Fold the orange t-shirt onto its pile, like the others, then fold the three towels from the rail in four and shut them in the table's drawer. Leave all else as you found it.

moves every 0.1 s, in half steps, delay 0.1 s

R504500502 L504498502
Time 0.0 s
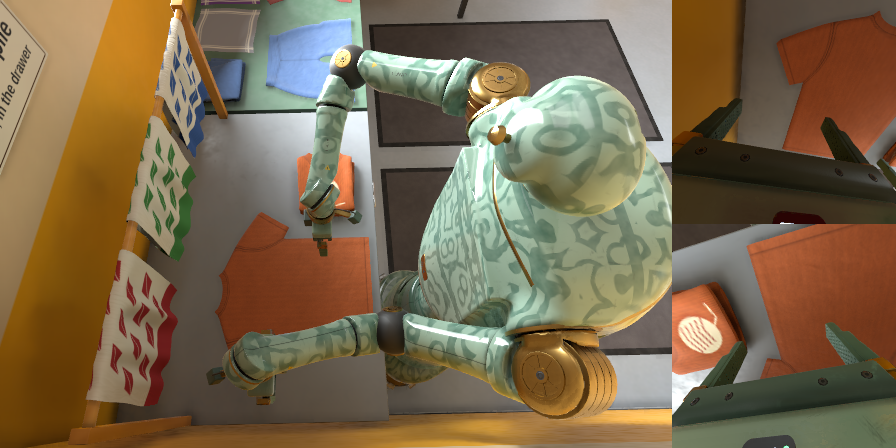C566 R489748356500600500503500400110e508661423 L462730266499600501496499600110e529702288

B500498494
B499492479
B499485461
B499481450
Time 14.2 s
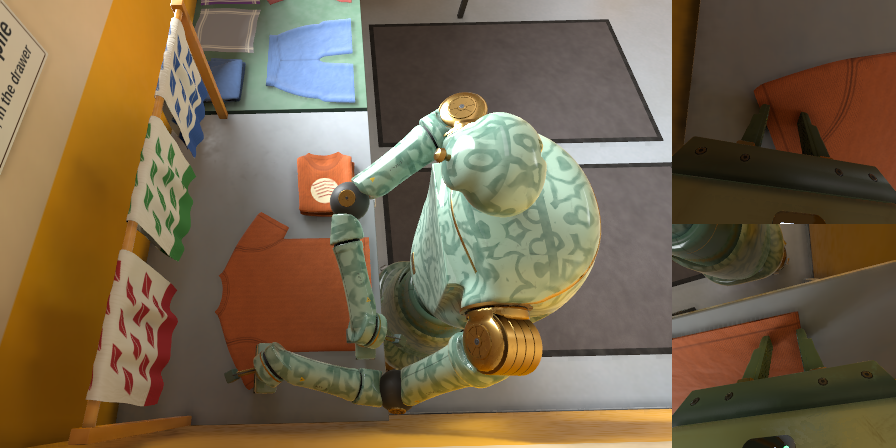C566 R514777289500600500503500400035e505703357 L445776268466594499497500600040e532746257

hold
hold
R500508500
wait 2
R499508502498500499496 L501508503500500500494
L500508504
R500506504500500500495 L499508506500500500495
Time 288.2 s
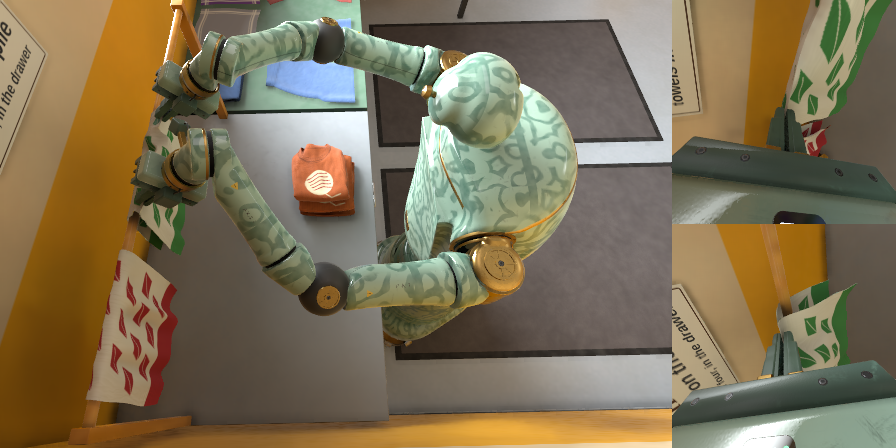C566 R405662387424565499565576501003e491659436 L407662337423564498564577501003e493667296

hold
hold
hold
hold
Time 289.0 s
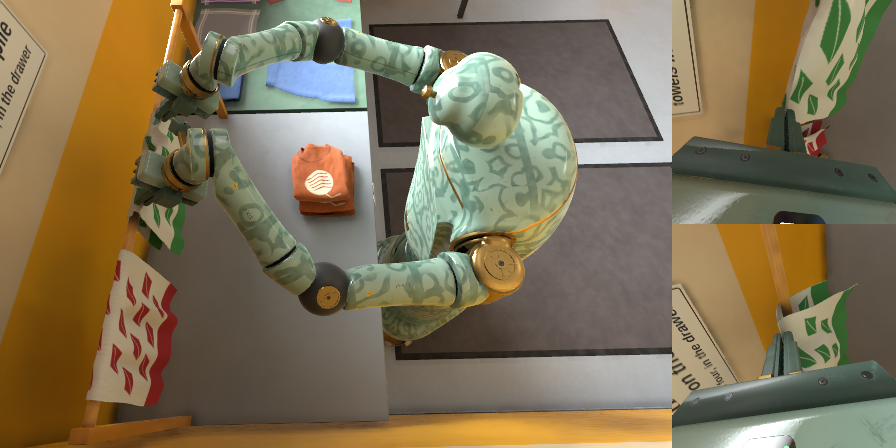C566 R405662387424565499565576501003e491659436 L407662337423564498564577501003e493667296

hold
hold
R511494500 L509494500
R517486501 L517488501
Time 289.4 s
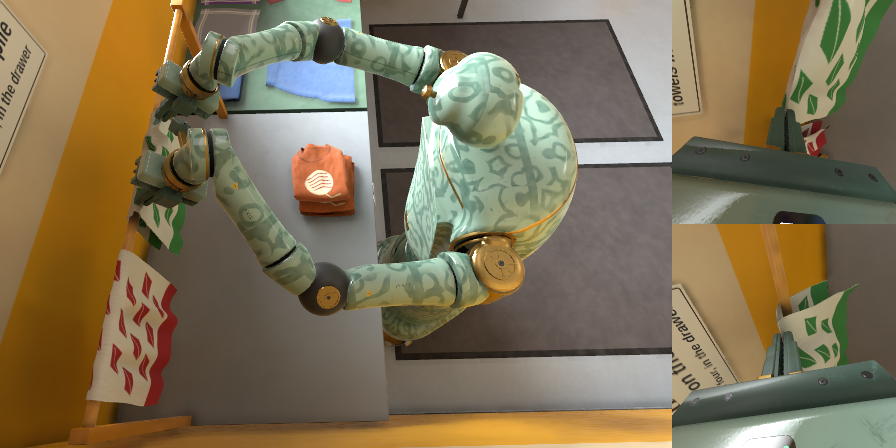C566 R406662387424565499565576501003e491659436 L407662337423564498564577501003e493667296

R521482503 L522482501
R523480501 L524480500
R526478500 L524478500501500498500
R528476501 L527476499
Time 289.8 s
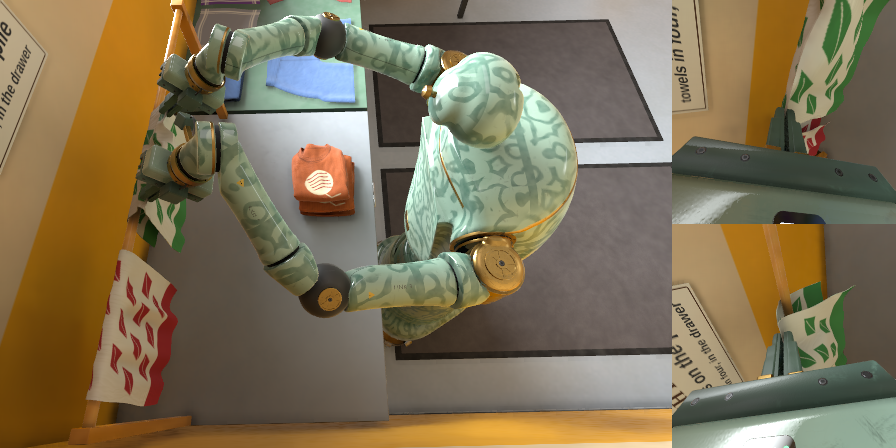C566 R410657387423564499564577501003e492657438 L411657337423564498564577501003e493665295

R530474502 L530474500
R531472503 L532472501
R532470501e512472507 L533470499
R534470502 L533470499
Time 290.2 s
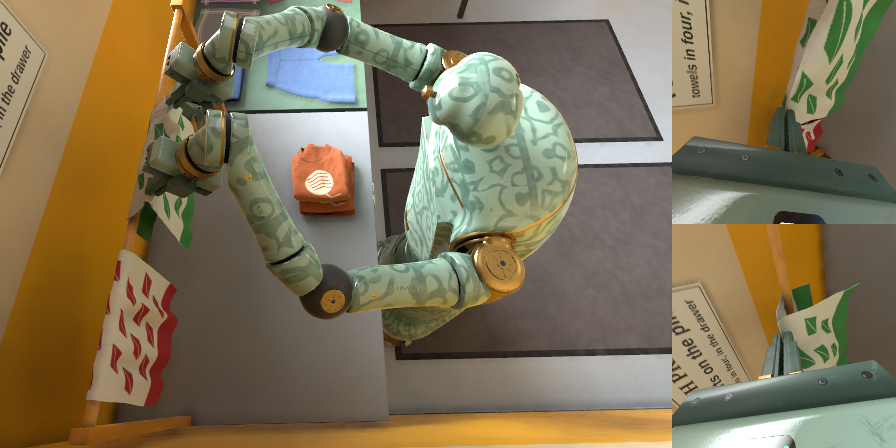C566 R416651387423564499564577501003e493653440 L418651337423564498564577501003e494662293

R536468503 L535470500
R537468501 L535468500
R535468500 L535466500
R534468502 L535468500
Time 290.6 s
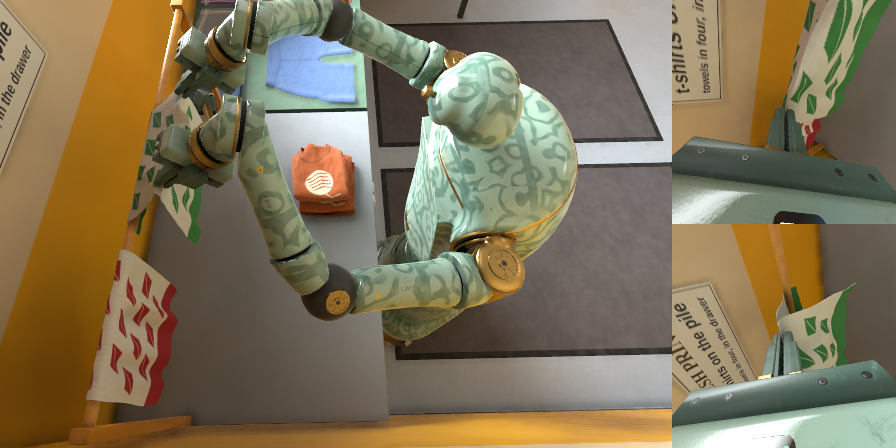C566 R424643388424564499564576501003e496648442 L425643337423564498564577501003e496657292

R536470503 L535468500
R536470503500498500500 L535470500
R534472502 L535470500
R532472501 L532472501
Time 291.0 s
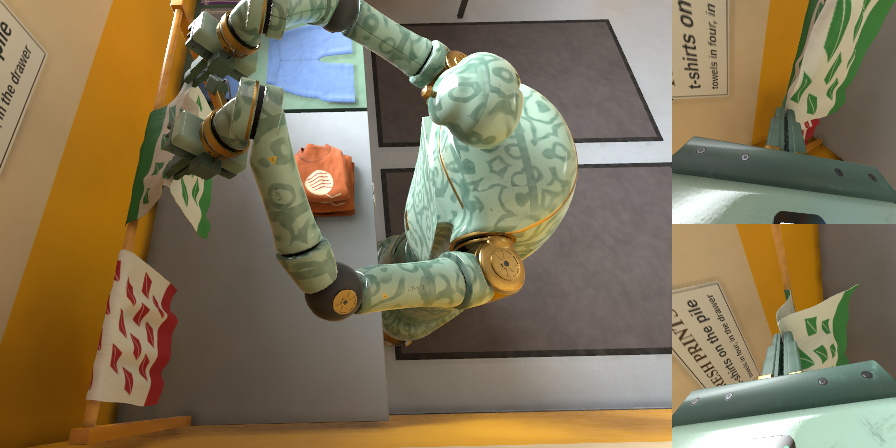C566 R431637388424564498564577502003e498643443 L432636337423564498564577501003e498652291

R530474502 L529474499
R528474501 L529476499
R526478500 L526478500
R524480500 L524480500
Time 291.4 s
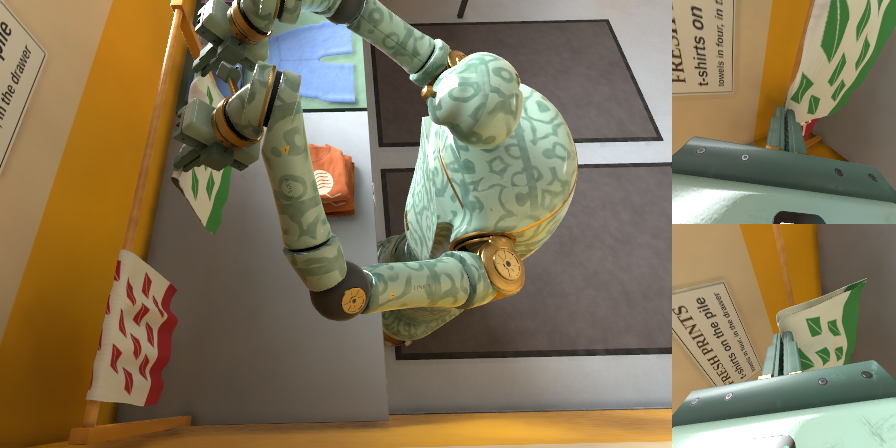C566 R436632388424564498564576502003e501639444 L437631337423564498564577501003e500647290

R522484501 L522482499
R517486501 L518486499
R511492500 L511492500
hold
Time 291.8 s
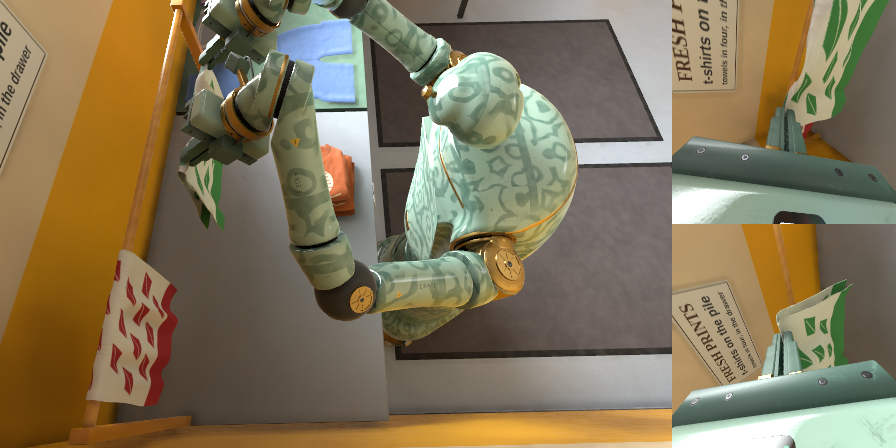C566 R439629388424565498564576502003e503636444 L440628337423564498564577501003e502644290

hold
R502502501 L503502499
hold
hold
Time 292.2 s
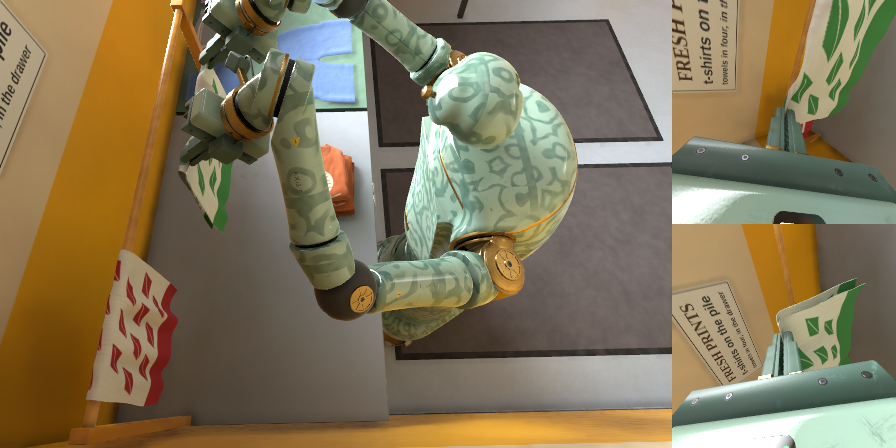C566 R439629388424565498564576502003e503636444 L440628337423564498564577501003e502644290

hold
hold
B495499501
B485497502
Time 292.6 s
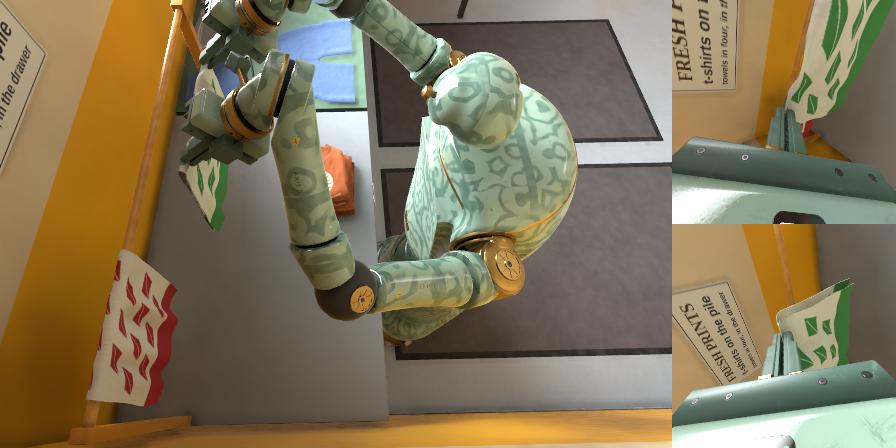C566 R439629388424565498565576502003e503636444 L441629337424565498565576501003e502644290

L508498501502500501500 B472495505
R514496502501500503500 B460492507
B450490508
B443489509
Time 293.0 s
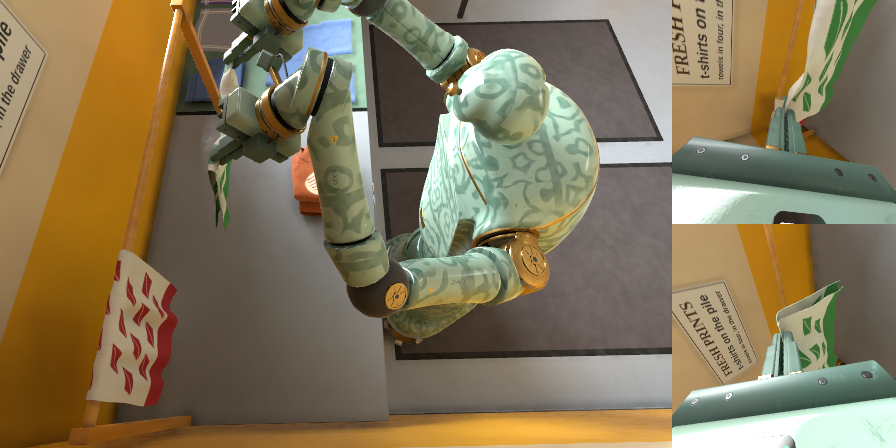C566 R455629389423564497564577503003e518636446 L458628338423564497564577503003e520644292

B440488510
B441488510
B445489509
B451490508
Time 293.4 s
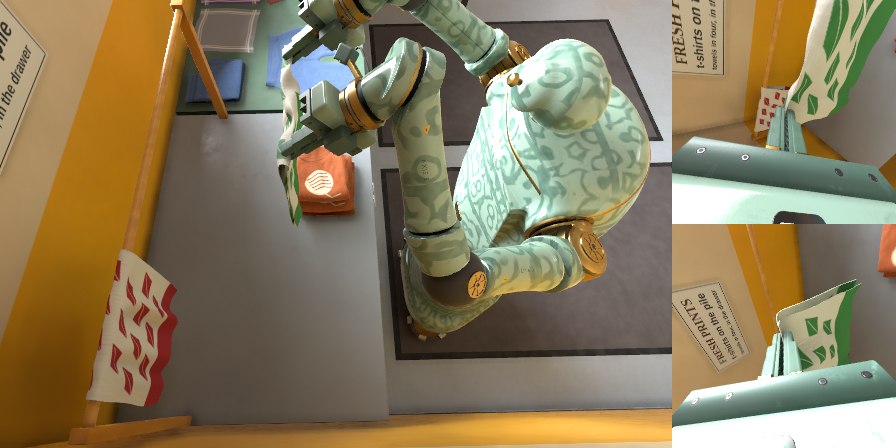C566 R483628392423564494564577505003e541636450 L487628341423564495564577504003e548644296

B461492506
B473495504
B487498502
hold
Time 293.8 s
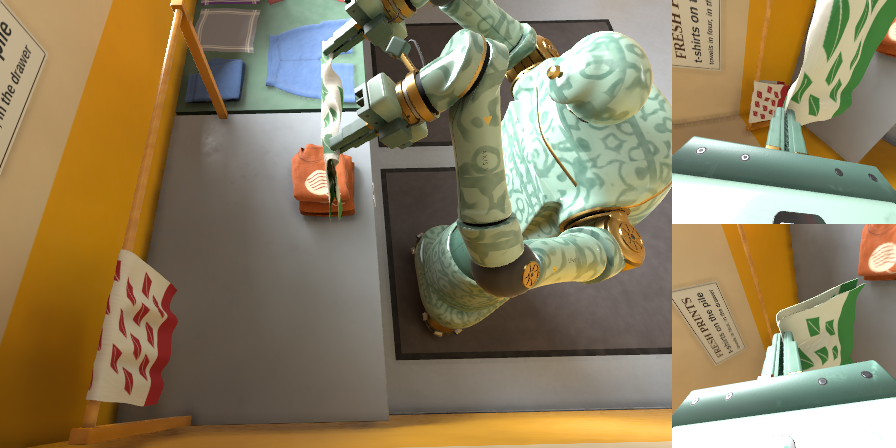C566 R493628393423564494564577506003e552636452 L498628342423564494564577505003e561644298

hold
hold
hold
hold
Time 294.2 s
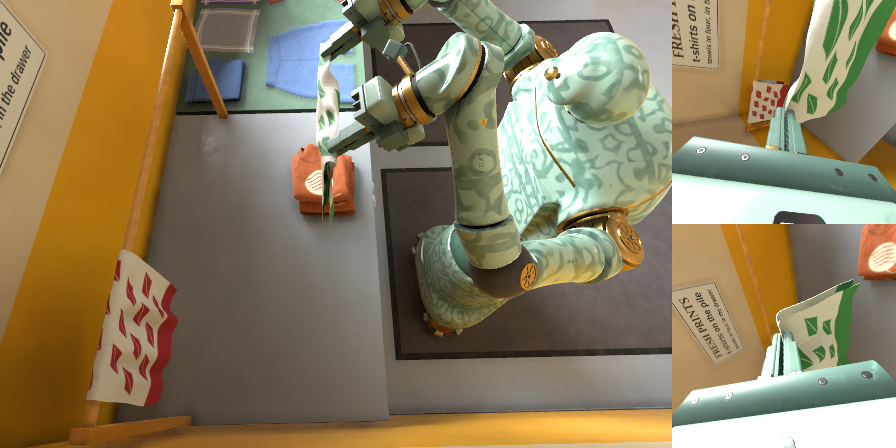C566 R492628393423564494564577506003e552636452 L497628342424564494564577505003e561644298

hold
hold
hold
hold
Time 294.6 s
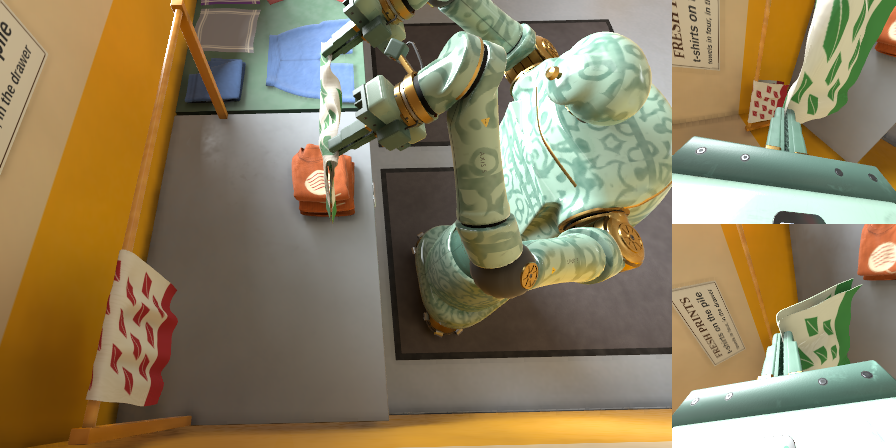C566 R492629393424564494564577506003e552636452 L497628341424564494564577505003e561644298

R497512497 L497512497
R489526491 L488526493
R481536488499500502500 L479536489499500502500
R479540489 L478540486501502503500
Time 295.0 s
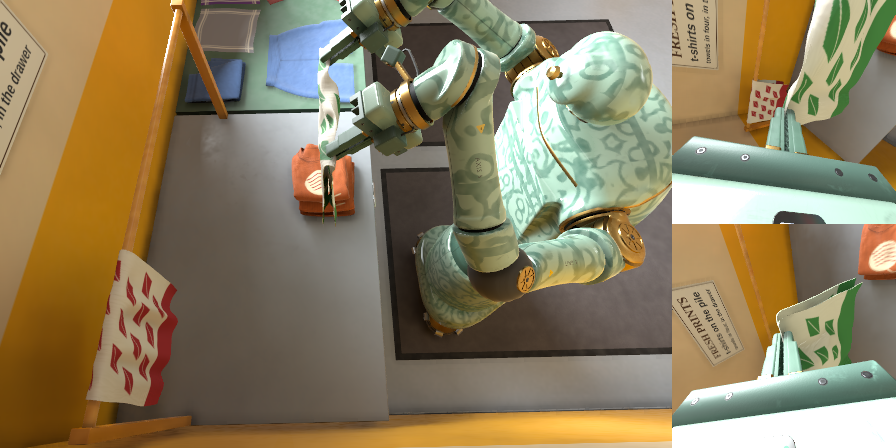C566 R489634391423564493563577505003e550639452 L493634340423564494563577505003e559648296

R481542489501502503500 L480542487501502503500
R480546487501502503500 L478544486
R477548483 L474548484499500502500
R474552484499500502500 L472554483498500504500
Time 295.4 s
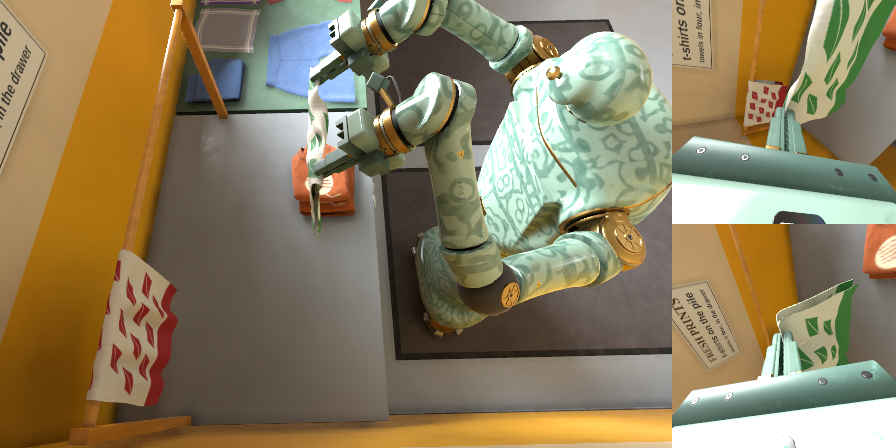C566 R485642388422563494562578505003e547645451 L489642337422563495563578505003e557657293

R472556483498502504500 L471556481498502504500
R471558481 L469558480
R471560481500500504500 L468560479501502503500
R469562482500500504500 L467562481500502504500
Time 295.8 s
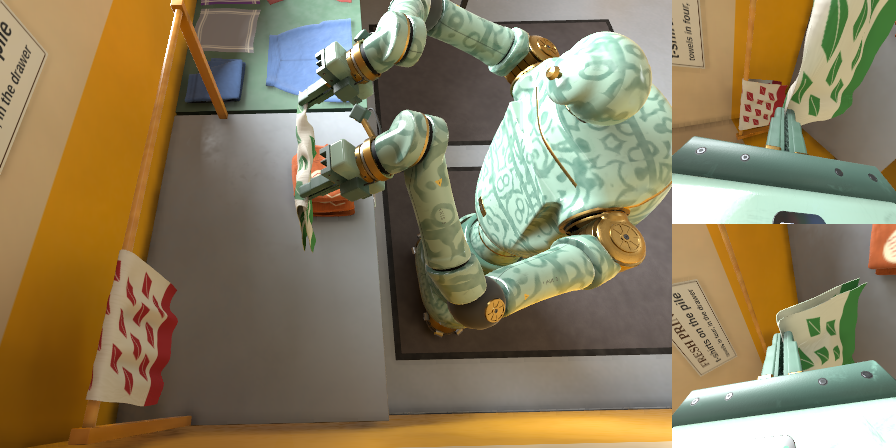C566 R478655384421561495561579504003e543652449 L482654333421561496561579504003e556668289

R467562481 L467564481e498554490
R468564479499502502500 L466564478500500504500
R468564479500502504500 L464566478
R468564479500502504500 L464566478498502504500
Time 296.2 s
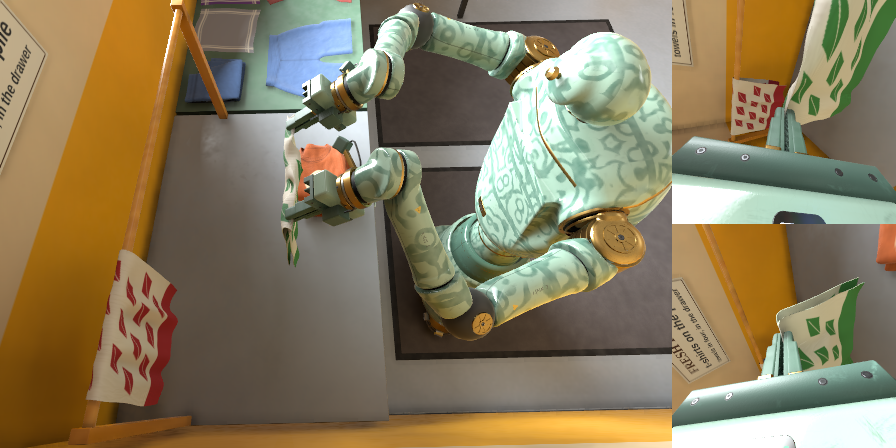C566 R471668380419559496559581504003e540661445 L474668328419559496559581503003e556679287

R469566480500502504500 L466566478498502504500
R469564480 L466566478500502504500
R468562479498502504500 L468564479
R469562482 L468562479500500504500
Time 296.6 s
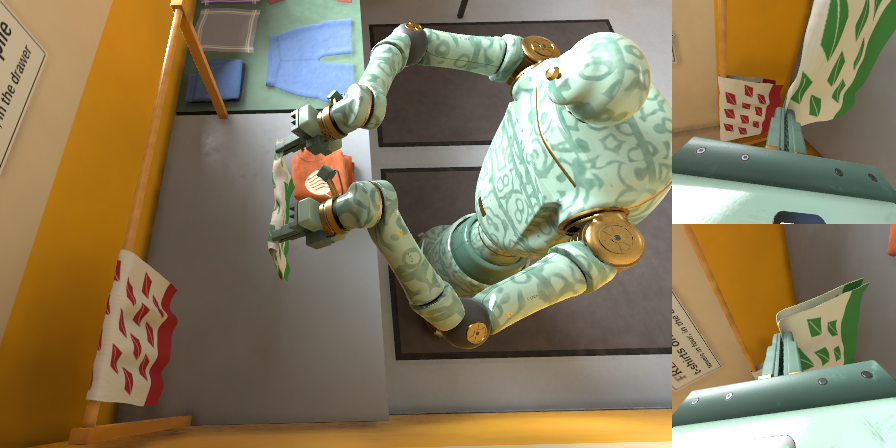C566 R463682376418557497557582503003e539669440 L466682324418557497557582502003e557688285

R470560483500500504500 L468560479
R470558483500500504500 L469558482498502504500
R473556482 L470556483
R475552482498502504500 L473554482501502503500
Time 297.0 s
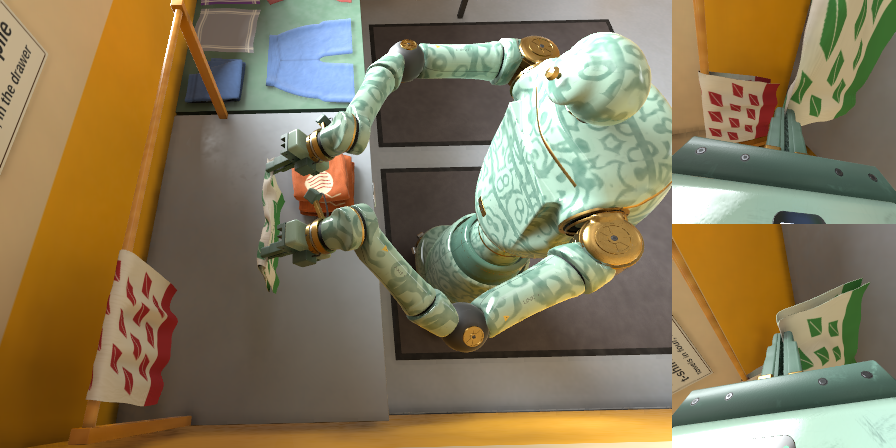C566 R456695372417556497556583503003e538676435 L459694320417556497556583501003e559694284

R476548485 L474550484
R478544486 L476546485500500504500
R480542487501500503500 L480542487
R481540488 L481540488
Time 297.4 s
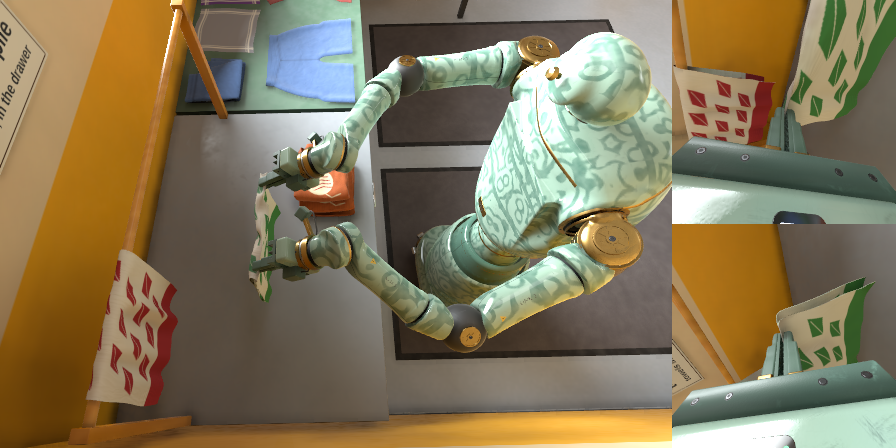C566 R451704368416554498554584502003e539681429 L453704316416554498554584502003e559698285

R484536491499502502500 L483534488499502502500
R486528492 L486530492
R493516495499500502500 L493518497
L498506499
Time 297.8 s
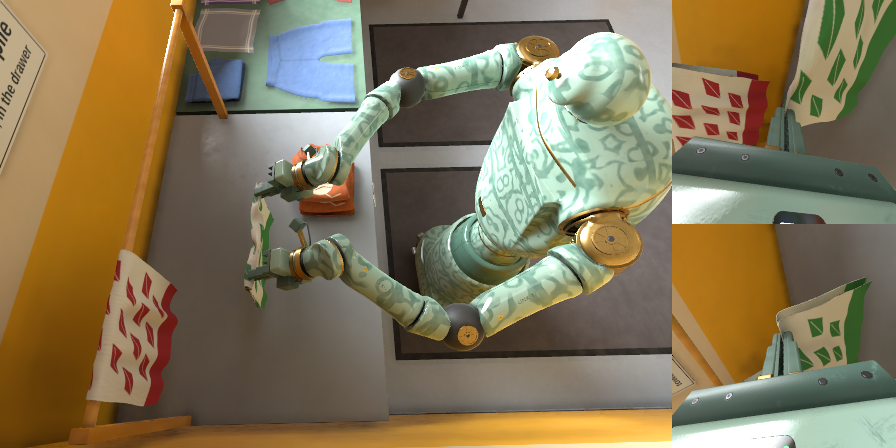C566 R448710366416553498553584501003e540683424 L450711314415553499553585501003e559700286

hold
R502500501
hold
hold
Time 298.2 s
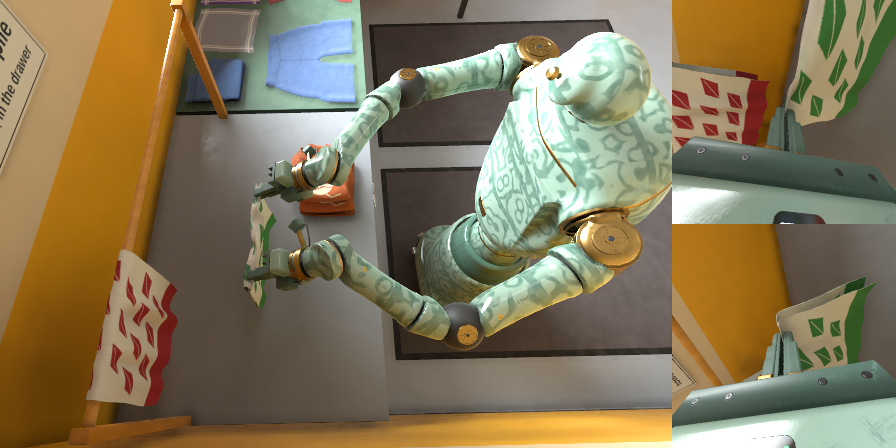C566 R448710366415553498553585501003e540683424 L449711314415553499553585501003e559700286

hold
hold
hold
R504512500e499494502 L506512501
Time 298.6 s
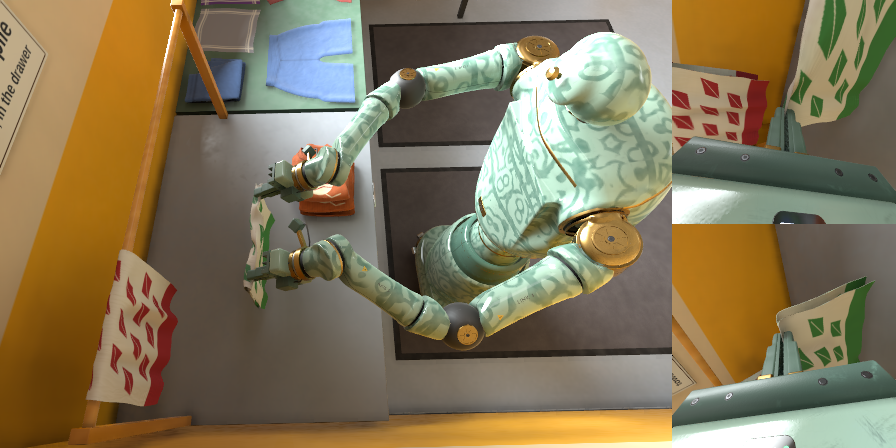C566 R448710367415553498553585501003e540683424 L450710314415553499553585501003e559700286

R508524501 L511522500
R512530503501500498500 L513528499501500498500
R514532502500500496500 L515532500
R517532501 L520532500499500497500
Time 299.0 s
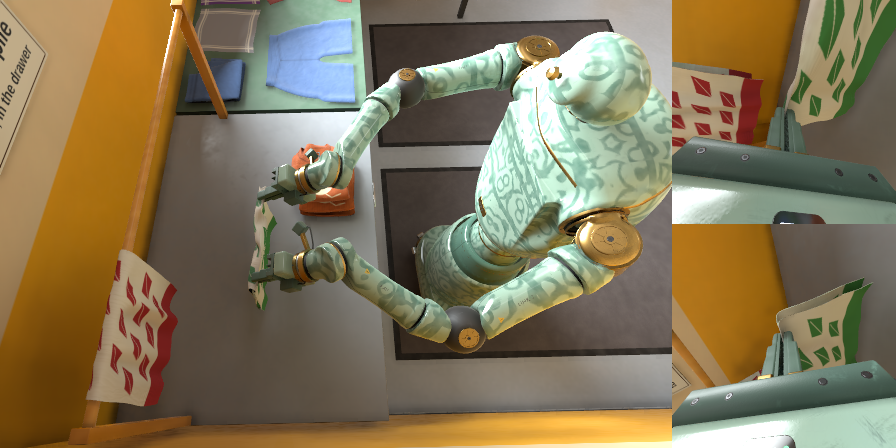C566 R450716367416554498554584501003e539685426 L452716314416554499554584501003e561703284

R522532501501502498500 L522532501500500496500
R525530502502502496500 L526528500
R528528501500500496500 L530528500500500496500
R534528502500500496500 L537528501
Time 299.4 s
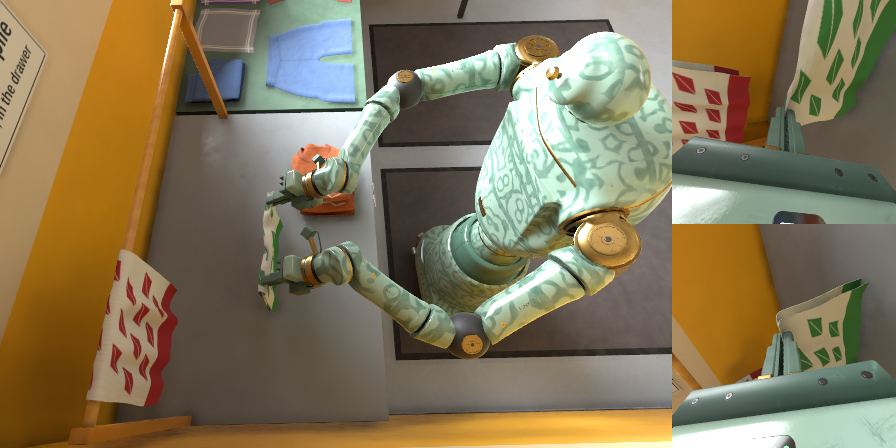C566 R456723367418557499557582501003e539689429 L458723314418557498557582501003e564707281

R540528502500500496500 L540528502500500496500
R545528502500500496500 L543528501500500496500
R548528501502500496500 L547528503500500496500
R548530501502500496500 L548532501500500496500
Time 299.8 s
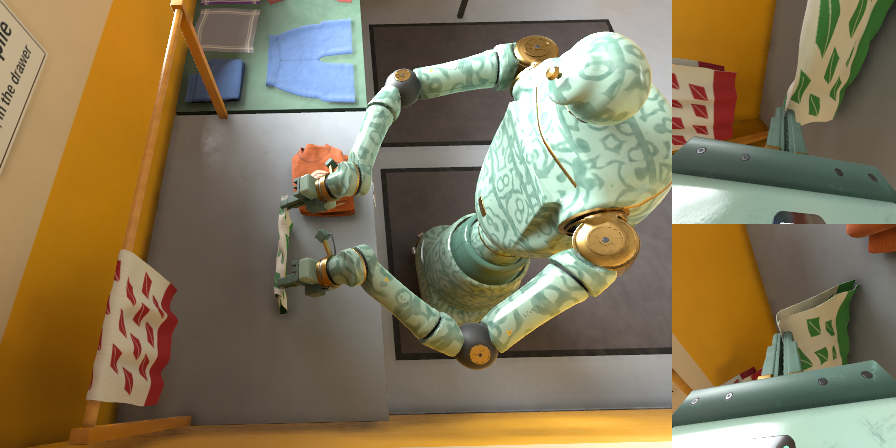C566 R464728367419559499559581501003e539693433 L467728315419559498559581501003e570711276

R546534500501500494500e501508513 L546534500501500494500
R545538502501500494500 L543538501501500494500
R545538502501500494500 L543540501501500494500
R546542500501500494500 L543540501501500494500
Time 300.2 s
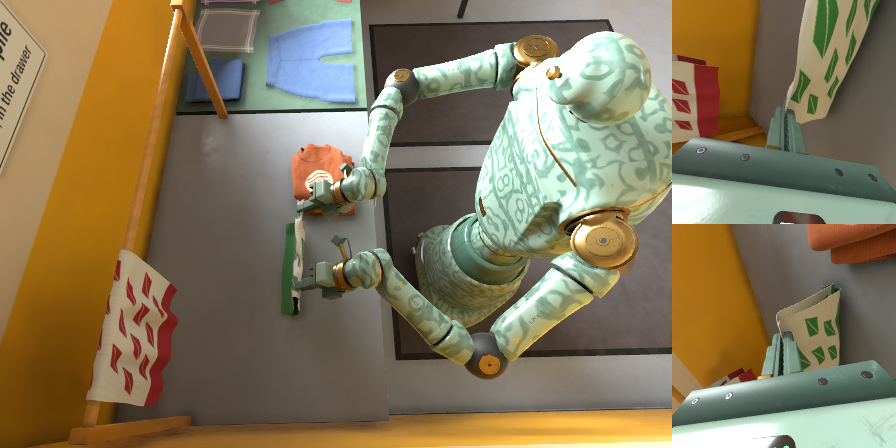C566 R474736367422562499562578501003e540696436 L476735315422562499562578501003e575715272

R543542501501500494500 L543540501501500494500
R543542501501500494500 L545544502501500494500
R543542501501500494500 L546544500499500493500
R543544501501500492500 L543542501501500494500
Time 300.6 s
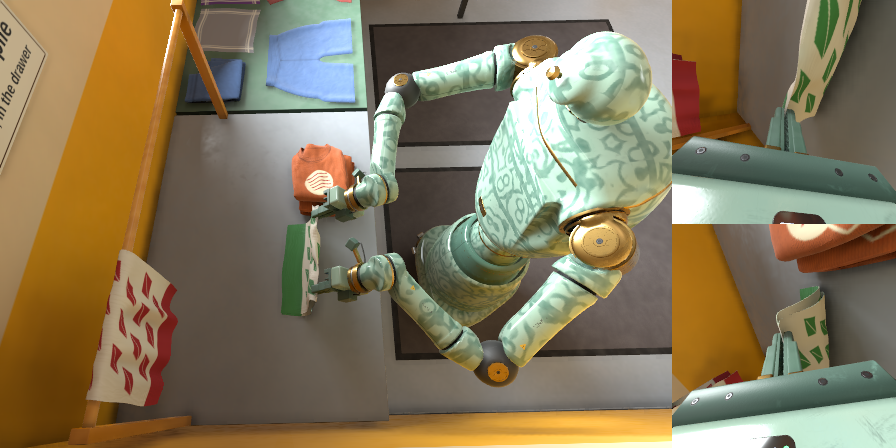C566 R484744367425566499566575501003e541702438 L486744315425566498566575501003e581718269

R543544501501500494500 L543542501501500494500
R546542500501500494500e505514504 L543544501501500494500
R543540501499500493500 L543542501499500493500
R543542501500502491500 L543540501500500491500
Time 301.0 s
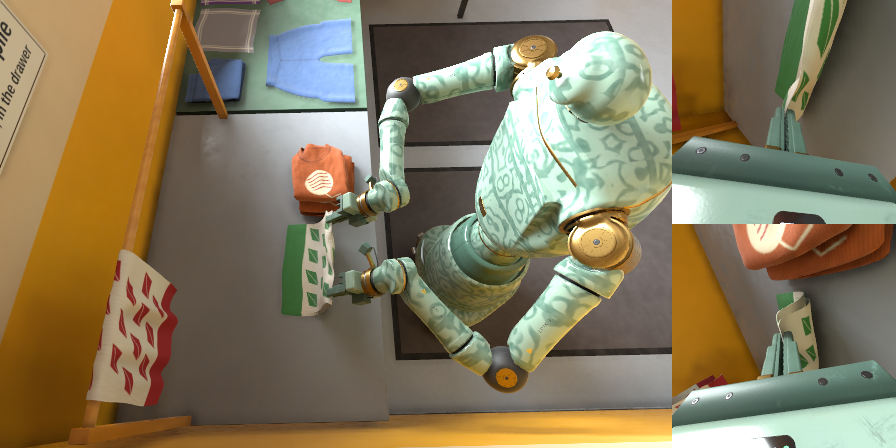C566 R493753368428569498569572501003e542706439 L495753315428569498569572501003e587721267

R541542501501500492500 L540540502501500492500
R539540500501500492500 L539540500501500492500
R539538502501500492500 L539540502499500493500
R539536502500500491500 L539538502499500493500
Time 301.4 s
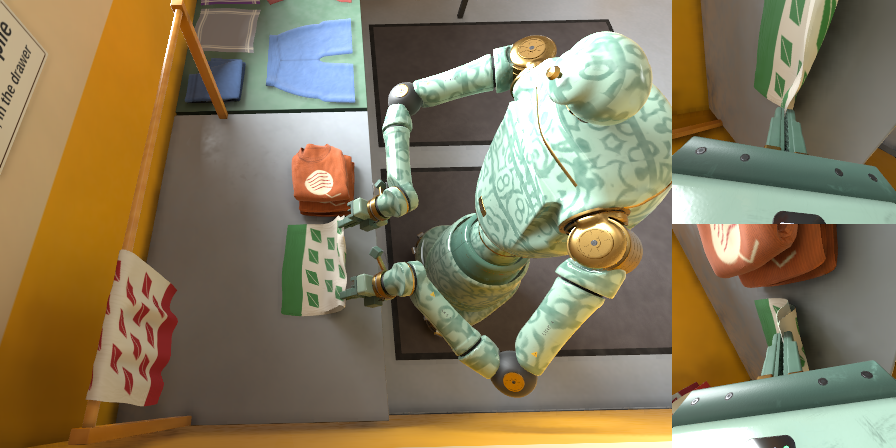C566 R502761368432574499574568502003e544711439 L504761315432573499573568501003e592723265

R536534503499500493500 L537534501501500494500e514498489
R534532502501500494500 L535532500501500492500
R532530501501500494500 L532530501501500494500
R533526499501500494500 L532526501501500494500
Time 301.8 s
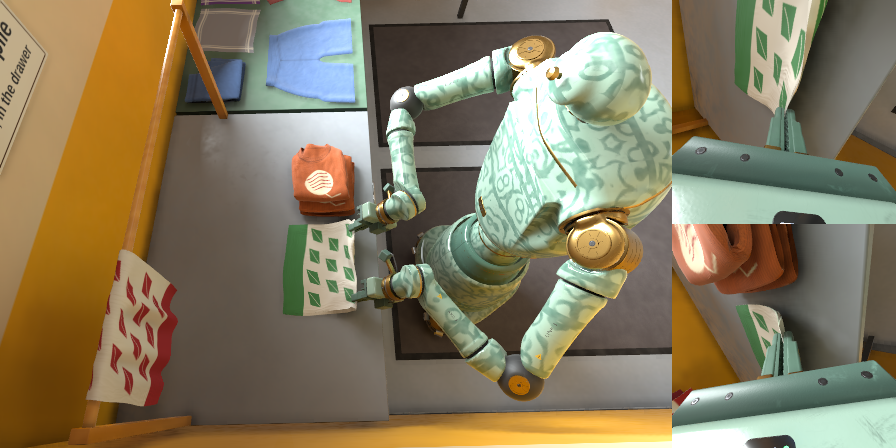C566 R509768368436577499577564501003e546715440 L511768316436577499577564502003e595723263

R532524501500500496500 L532524501501500494500
R530520500500500496500e503504499 L530522500500500496500
R528520501 L530520502500500496500
R526518500502500496500 L526516500
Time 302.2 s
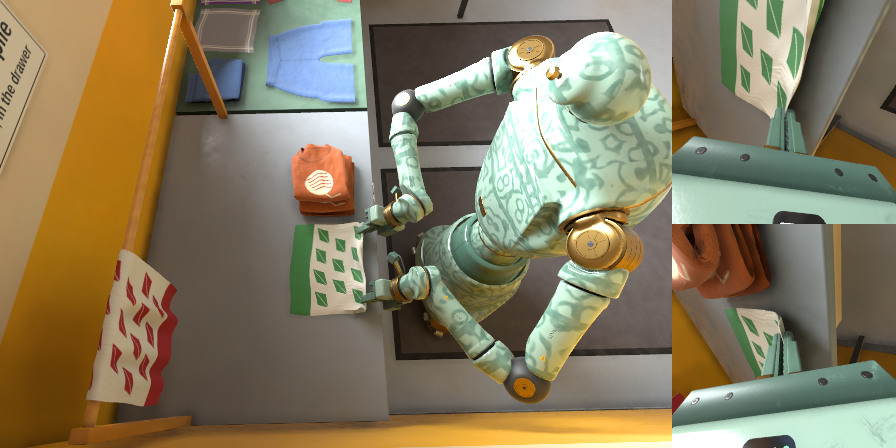C566 R516772368438579499579562501003e547717440 L518772316439579499579561502003e598724262

R523514501 L524514500499500497500
R515508500501500498500 L515508500
L504504502
hold
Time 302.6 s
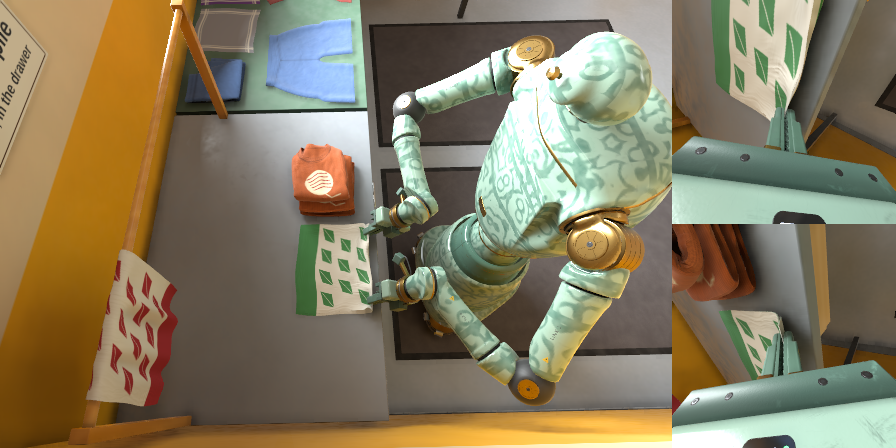C566 R519774368440580499580560502003e548719439 L521774316439580499580561501003e600724261

L500502500
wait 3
L500504500
hold
L500502500
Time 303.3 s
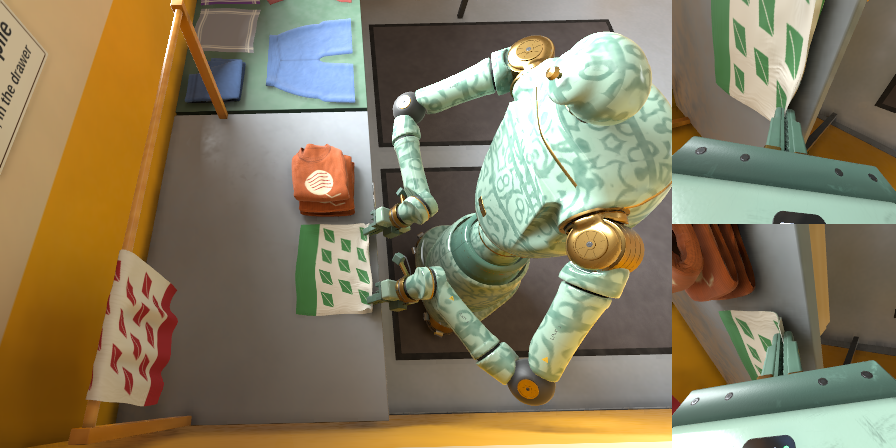C566 R519774368440580499580560502003e548719439 L521774316439580498580561501003e600724261

hold
hold
R500502500500500500511 L500502500500500500512
hold
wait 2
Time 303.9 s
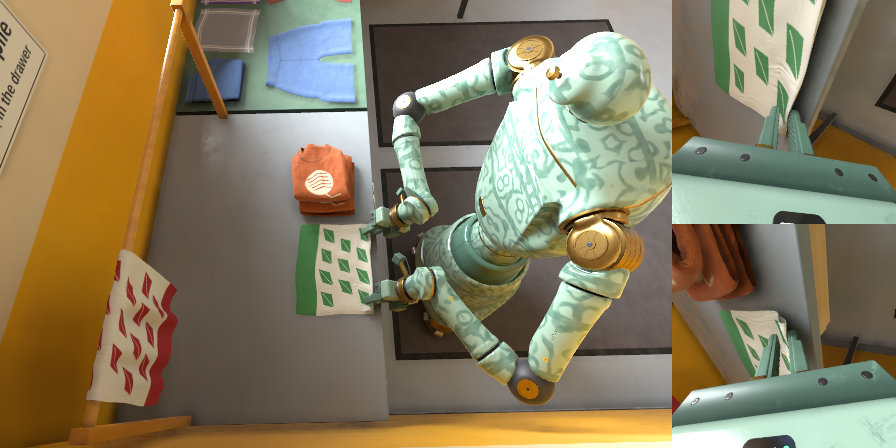C566 R519774368440580499580560502014e548719439 L521774316439580499580561501015e600724261

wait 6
B496500500
B484501500
B472503499
B469503499
